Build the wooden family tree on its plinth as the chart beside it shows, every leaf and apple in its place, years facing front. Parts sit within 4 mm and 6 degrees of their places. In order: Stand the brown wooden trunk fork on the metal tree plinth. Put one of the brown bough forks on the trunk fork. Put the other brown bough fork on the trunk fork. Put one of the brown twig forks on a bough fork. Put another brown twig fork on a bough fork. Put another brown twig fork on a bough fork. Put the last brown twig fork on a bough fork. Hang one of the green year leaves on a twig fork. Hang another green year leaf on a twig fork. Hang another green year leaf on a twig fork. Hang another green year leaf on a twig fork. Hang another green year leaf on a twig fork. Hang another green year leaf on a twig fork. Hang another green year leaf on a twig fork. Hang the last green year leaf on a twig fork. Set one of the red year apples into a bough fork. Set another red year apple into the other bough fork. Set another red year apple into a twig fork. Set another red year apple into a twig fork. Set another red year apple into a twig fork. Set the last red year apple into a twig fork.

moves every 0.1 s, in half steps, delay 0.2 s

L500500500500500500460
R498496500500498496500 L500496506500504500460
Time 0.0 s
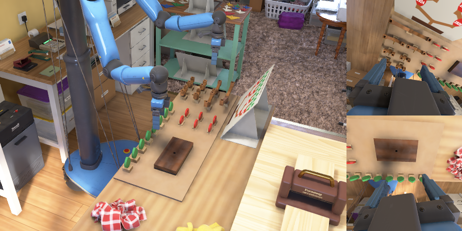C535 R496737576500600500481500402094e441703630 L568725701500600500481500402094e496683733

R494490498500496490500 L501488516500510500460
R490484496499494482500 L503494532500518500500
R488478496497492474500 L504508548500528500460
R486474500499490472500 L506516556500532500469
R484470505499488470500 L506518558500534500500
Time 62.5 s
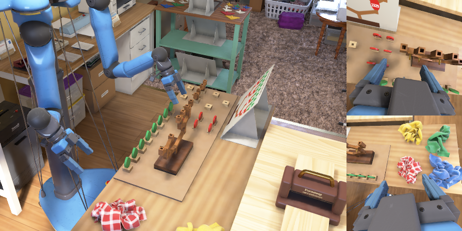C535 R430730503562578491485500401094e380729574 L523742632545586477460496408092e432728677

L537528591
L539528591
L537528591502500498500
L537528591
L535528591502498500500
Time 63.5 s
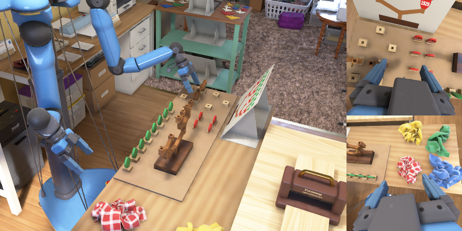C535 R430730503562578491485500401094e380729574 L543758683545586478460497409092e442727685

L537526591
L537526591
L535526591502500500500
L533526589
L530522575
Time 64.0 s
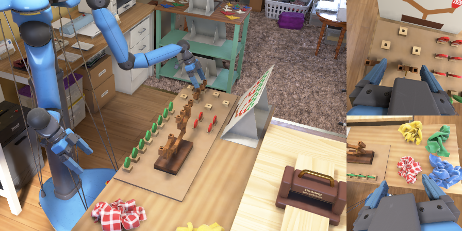C535 R430730503562578491485500401094e380729574 L554766709546586479460499408092e454722694

L522516555
L513510534
L506502512
hold
hold
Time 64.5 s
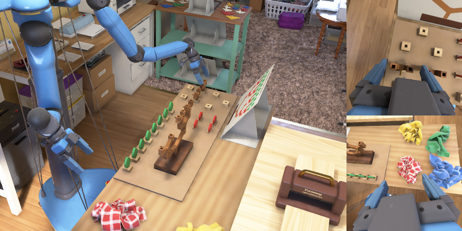C535 R430730503562578491485500401094e380729574 L560771725546587479460499408092e462717701

L498500500
hold
hold
L500502500
hold
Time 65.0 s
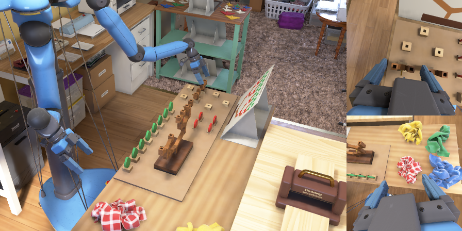C535 R430730503562578491485500401094e380729574 L560770725546587480460500408092e462717701

hold
hold
L500514502
L500530502
L500538500502500498500
L500538500
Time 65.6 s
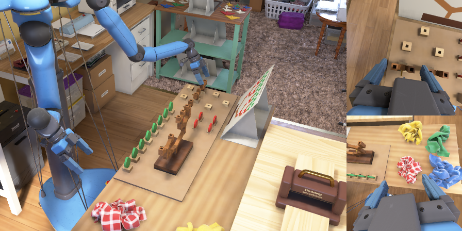C535 R430730503562578491485500401094e380729574 L560773725546587480460500408092e462717701

L500530500
L500520500
L498510500
hold
hold
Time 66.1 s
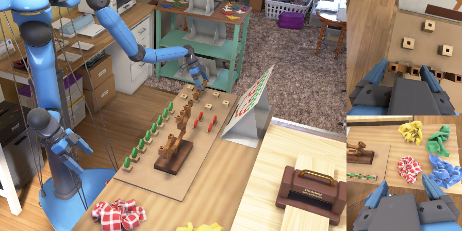C535 R430730503562578491485500401094e380729574 L560781725546586480460501408092e462717701

L500500500500500500460
L500500500500500500460
L500500500500500500460
hold
L500500500500500500460
L500498500500500500460
L500498500500500500490
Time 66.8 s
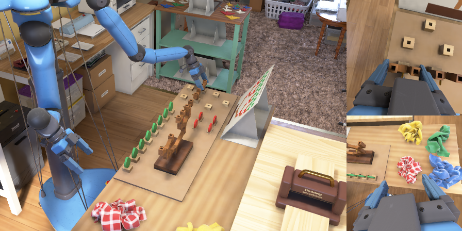C535 R430730503562578491485500401094e380729574 L560782725546586480460501408071e462717701

L500500500500500500490
L500500500500500500490
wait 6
L500498500
hold
hold
L500482500
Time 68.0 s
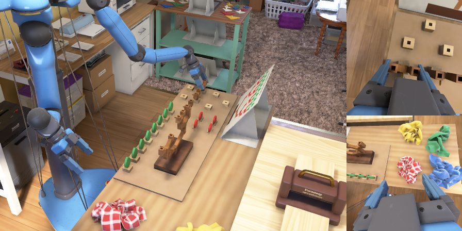C535 R430730503562578491485500401094e380729574 L560781725546586480460501408071e462717701

L500466500
L498458500
L498452496
L493442480
L483434461
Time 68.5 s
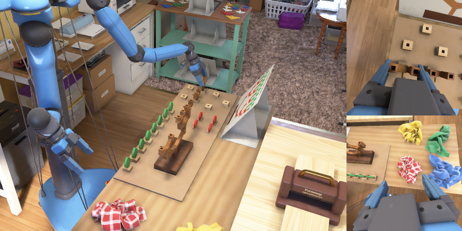C535 R430730503562578491485500401094e380729574 L560772725546586481460501408071e461718701

L472446437
L465464415
L459476405
L457480403
L457482403498502502500
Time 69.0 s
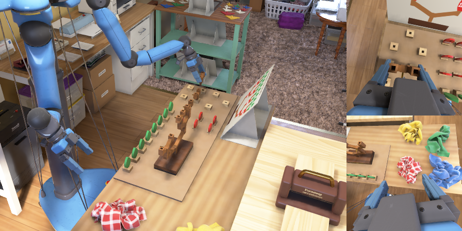C535 R430730503562578491485500401094e380729574 L551759704547586481460501408071e450724691

L459482403
L459480403498500500500
L459480403
L459480403
L457480403
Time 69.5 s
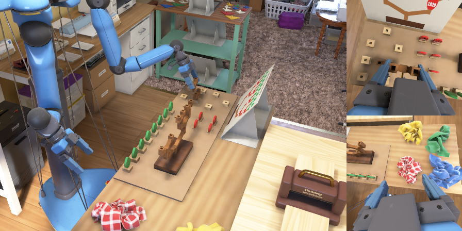C535 R430730503562578491485500401094e380729574 L540754679546587481460501408071e437728683

L457480405
L459482405
L459482405
L459480405496502502500
L459478403
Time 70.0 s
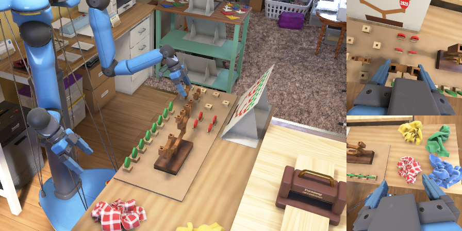C535 R430730503562578491485500401094e380729574 L527748650546586480460500408071e429729680

L461478403
L463478403
L463478403
L463478403
L463476403
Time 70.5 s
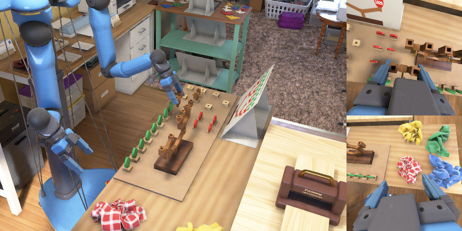C535 R430730503562578491485500401094e380729574 L516742622546586479460499408071e430728676

L465476403
L469474403
L473472401498500500500
L477470401
L487464402498500502500
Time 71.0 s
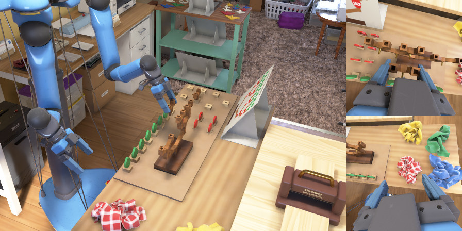C535 R430730503562578491485500401094e380729574 L507735595546586479460499408071e437726663

L499464406
L515476412496502500500
L526494423
L522518451
L509534480498500500500
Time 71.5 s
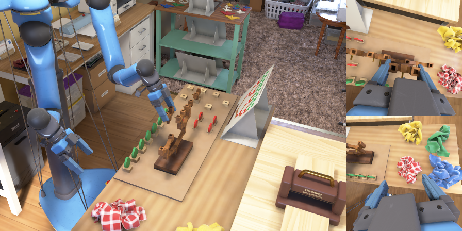C535 R430731502562578491485500401094e380729574 L510730571545586477460497408071e445718644

L502526498
hold
hold
hold
L502514500500498502500
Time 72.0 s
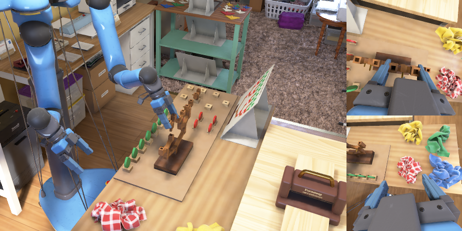C535 R430730503562578491485500401094e380729574 L510734570545586477460496408071e445718644

L504528502
L504528502
L502520502498500502500
L500518502496500502500
L500518502496500502500
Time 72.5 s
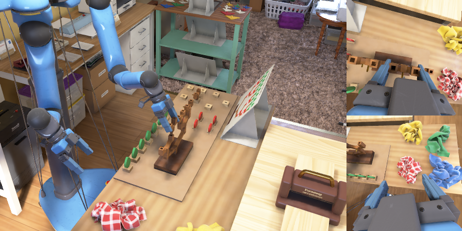C535 R430730503562578491485500401094e380729574 L511740570544587477461495408071e445718646

L500520502496500502500
L500518500
L500512500500502500500
hold
hold
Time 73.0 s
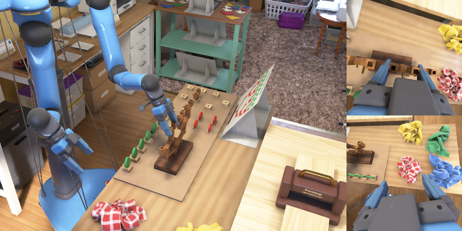C535 R430730503562578491485500401094e380729574 L511745570543586474460493408071e444720648

hold
L500500500500500500521
hold
hold
hold
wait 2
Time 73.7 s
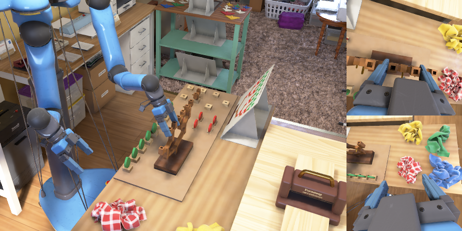C535 R430730503562578491485500401094e380729574 L511745570543586474460493409092e444720648

L492490504
L478474511
L465462517
L457454523
L465458539
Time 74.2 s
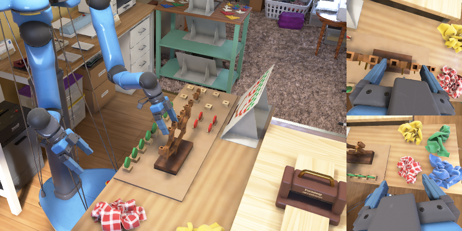C535 R430731503562578491485500401094e380729574 L506738573543586474460492409092e442721649

L482474565
L505496584502500500500
L525516591
L535526591502498500500
L537528591
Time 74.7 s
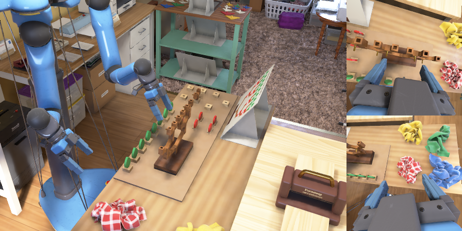C535 R430730503562578491485500401094e380729574 L504735590543586474460493409092e438725660

L535528591502500498500
L535530589
L535528589502500498500
L537528591
L537528591502500500500
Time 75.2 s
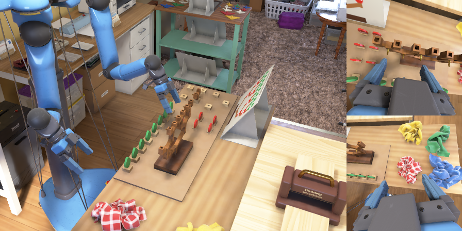C535 R430730503562578491485500401094e380729574 L515743616544586475460494409092e432728674

L537530591504498500500
L537530591
L535528589502500498500
L535526589502500498500
L535528591
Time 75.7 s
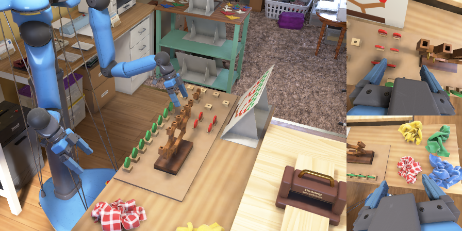C535 R430730503562578491485500401094e380729574 L525752641544587477460496409092e428729679

L537528591
L537528589504500498500
L537528589
L535528591
L535528591502498500500
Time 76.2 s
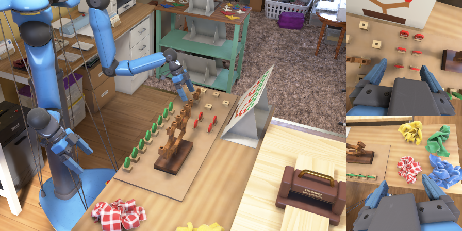C535 R430730503562578491485500401094e380729574 L535760667545587478459498409092e432728681

L537528591
L535528589504500498500
L533526587
L530522573
L522516555
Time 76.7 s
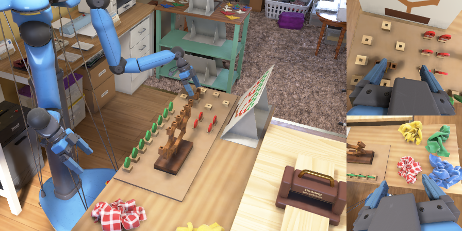C535 R430730503562578491485500401094e380729574 L545768692545587479459499409092e441727686

L513510534
hold
hold
L500498498
hold
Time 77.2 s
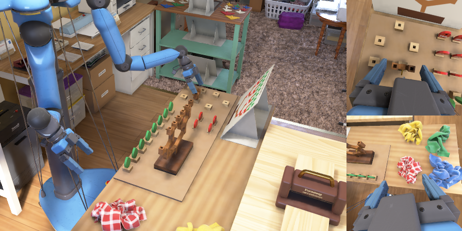C535 R430730503562578491485500401094e380729574 L549770700546587480460500408092e446725689

hold
L500516500
L502532500
L502538500
L500538500
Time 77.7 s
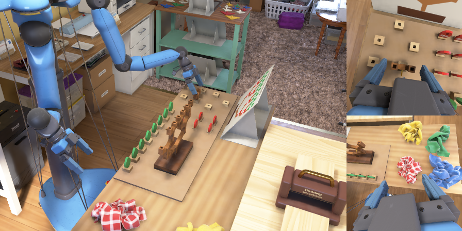C535 R430730503562578491485500401094e380729574 L549774700545587480460500408092e446725689

L500532500
L500522500
L500512500
hold
hold
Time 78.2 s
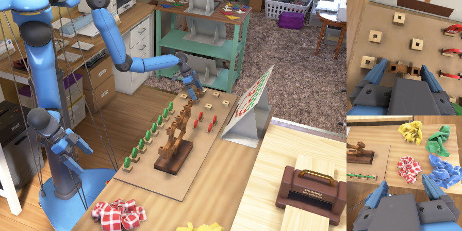C535 R430730503562578491485500401094e380729574 L549782700546587480460500408092e446725689

L500498500500498500460
L500500500500498500460
L500500500500500500460
hold
L500498500500500500460
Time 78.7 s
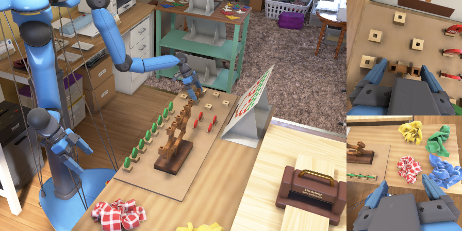C535 R430730503562578491485500401094e380729574 L549782700546587480460500408078e446725689

L500500500500500500490
L498500500500500500490
L498498500500500500490
hold
hold
hold
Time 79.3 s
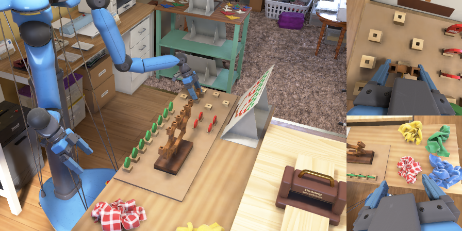C535 R430730503562578491485500401094e380729574 L549782700546587480460500408071e446725689

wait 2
L500484500
L500470500
L500464498
L500460492
L497460468
L492464442
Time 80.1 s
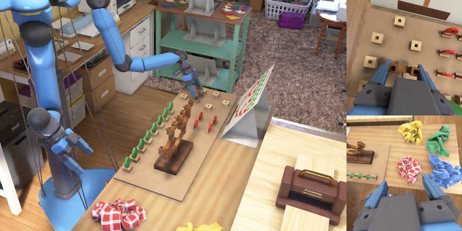C535 R430730503562578491485500401094e380729574 L549775699546587480460500408071e445726688

L489464422
L489464412498500500500
L489464412
L489468420
L492474438498502502500
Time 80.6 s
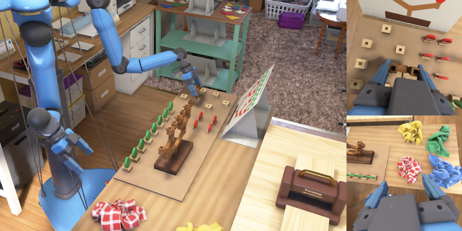C535 R430730503562578491485500401094e380729574 L547765680546587480461500408071e441727683

L495482458
L499490478498500500500
hold
hold
hold
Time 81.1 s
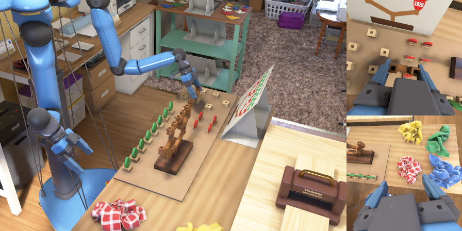C535 R430730503562578491485500401094e380729574 L545760668545587479460499408071e441727681

B499497500
B495491500
B490483500
B486474500
B483468500
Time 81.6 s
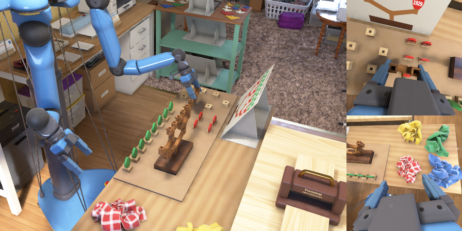C535 R428730501562578490485499401094e377729571 L542760666545587479460498408071e437727678

B480464500
B479462499
B480462499
B481465500
L502502502 B483470500
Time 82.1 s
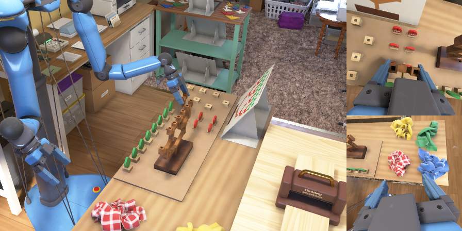C535 R407731484562578491485500401094e359729557 L522759649545587479460499408071e419727664

B487477500
B492485500
B497493500
hold
hold
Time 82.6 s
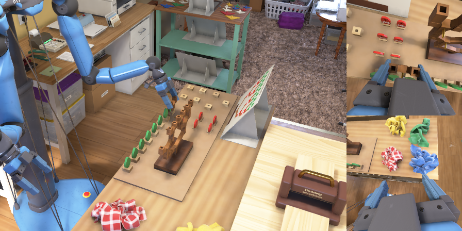C535 R398731477562578491485500401094e349729549 L513759643546587479460499408071e409727656

hold
hold
hold
hold
hold
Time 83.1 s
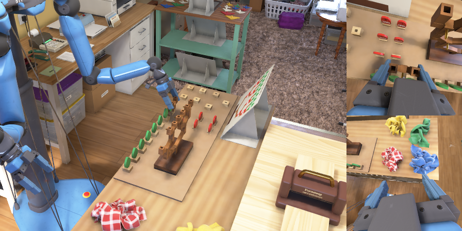C535 R399730478562578490485500401094e349729549 L514760643545587479460498408071e410727657

hold
hold
L496484490
L489466474
L480456449
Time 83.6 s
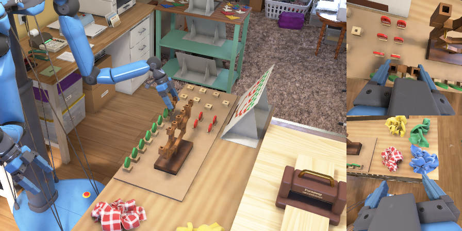C535 R399730478562578490485500401094e349729549 L514758642545587479460498408071e409727656

L474456429498500502500
L473456421
L473454417
L473454417498502500500
L473456417496502500500
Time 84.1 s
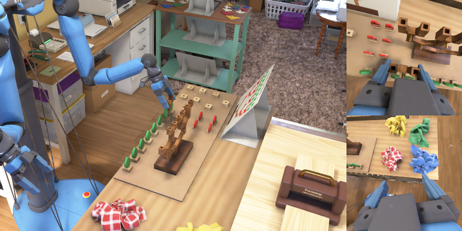C535 R399730478562578490485500401094e349729549 L507746623545587479461498408071e409727652

L477460415496500502500
L481464411
L485466409
L487472408498500502500
L491476406
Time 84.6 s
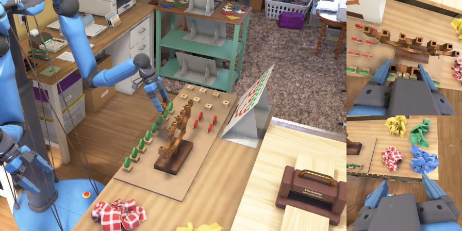C535 R399730478562578490485500401094e349729549 L501735599544587477461496408071e414725644

L495478406498502500500
L499482404496502500500
L501486404
L503488404
L505490404498500502500
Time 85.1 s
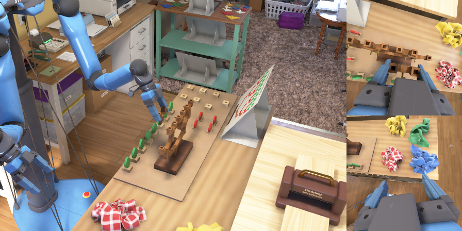C535 R399730478562578490485500401094e349729549 L500730569543587475460494408071e421720631

L505494408
L503500414
L502512442498502500500
L501524472
L500518490
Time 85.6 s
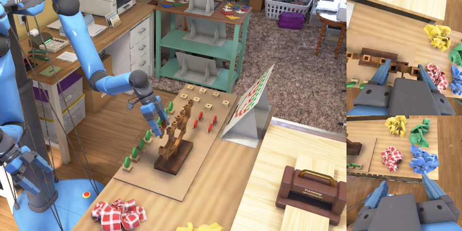C535 R399731478562578490485500401094e349729549 L501730549542587475460493409071e426712617

hold
hold
hold
L502514498
L504526494498498498500
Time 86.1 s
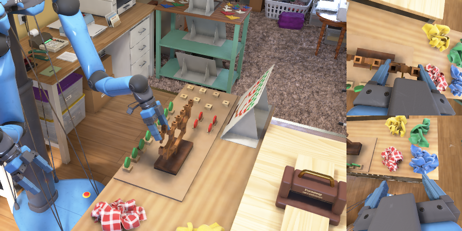C535 R399730478562578490485500401094e349729549 L501733547542587474460492409071e426712617

L502526496
L500520498
L498516496502502498500
L496514494506502498500
L494518494506500498500
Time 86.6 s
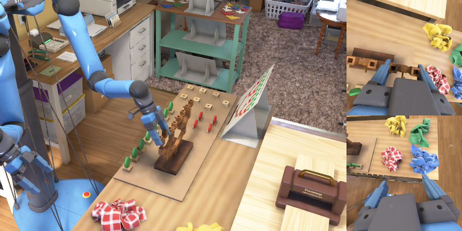C535 R399730478562578490485500401094e349729549 L501739546544586474460493409071e425713618

L496518494504498498500
L498520494504500498500
L498518494504500498500
L498510498
hold
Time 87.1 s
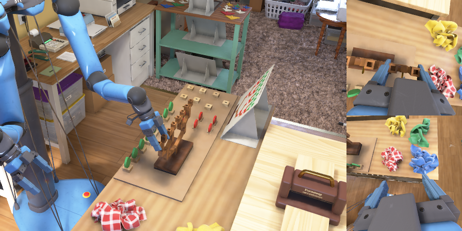C535 R399730478562578490485500401094e349729549 L500744544545587479460498408071e424712616

hold
L500500500
L500500500500500500521
hold
hold
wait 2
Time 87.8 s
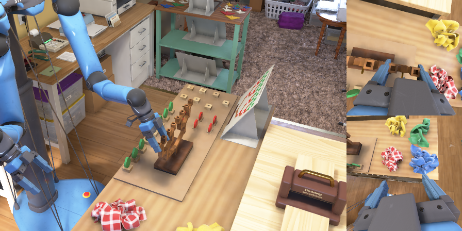C535 R399730478562578490485500401094e349729549 L500744544545587479460498408082e424712616

hold
L496496502
L484482507
L470468513
L457460521
